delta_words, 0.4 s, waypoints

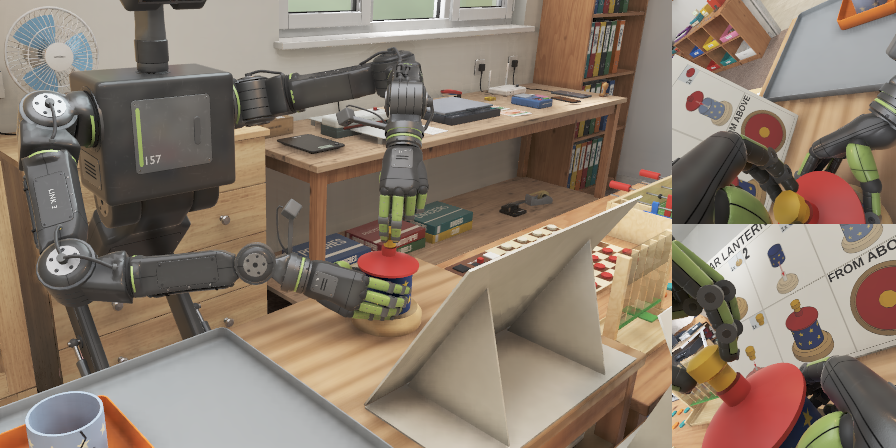R 94 501 1030, 75 32 58, 62 -1 -79, 77, tips 16 2 125, 21 93 126, 4 94 125, -12 92 121, -27 92 108. L 100 406 1035, 1 100 0, 10 0 100, 23, tips 15 -28 124, 24 -66 125, 6 -65 125, -10 -43 56, -22 -42 51. Base. Camera 1373, 1 36 93, 100 -3 0

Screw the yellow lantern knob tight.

R down 3 near 1 tipaway 0 close 15t497530498i499484500m500492500r500496500l500500500 L right 2 cw 42 close 15t499484495i499509497m500509497r500500500l500500500 B500500500
